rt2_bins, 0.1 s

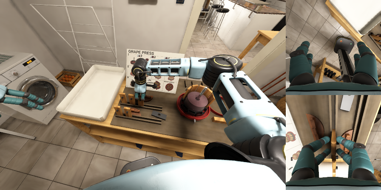R 490 -98 972, 0 0 -100, -91 41 0, 15, tips 19 -16 131, 19 15 131, -19 15 131, -19 -15 131. L 401 381 1151, 0 0 -100, 27 -96 0, 112, tips 19 66 131, 19 -66 131, -19 -66 131, -19 66 131. Base. Camera 127 -17 1461, 60 -15 -79, -25 -97 0

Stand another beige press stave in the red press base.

0 128 128 128 128 128 128 240 128 130 128 128 126 128 128 126 128 128 130 128 128 128 128 128 128 128 0 128 128 128 128 128 128 128 128 128 128 128 128 128 128 128
